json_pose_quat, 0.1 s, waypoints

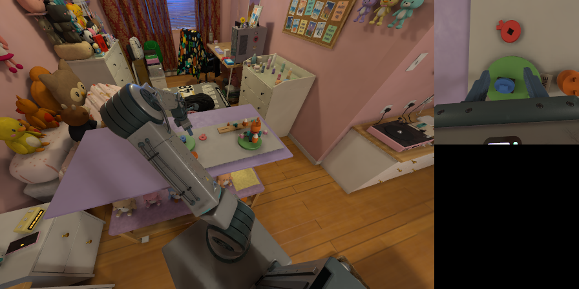R 597 -135 121, 12 -25 -96, -99 9 -15, 55. Camera -13 104 680, 55 -40 -73, -59 -81 0
{"arm": {"position": [0.597, -0.135, 0.121], "rotation": [0.038, 0.661, -0.737, 0.133], "gripper": 0.055}}

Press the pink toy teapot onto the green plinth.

{"arm": {"position": [0.580, -0.183, 0.139], "rotation": [-0.007, 0.702, -0.694, 0.158]}}
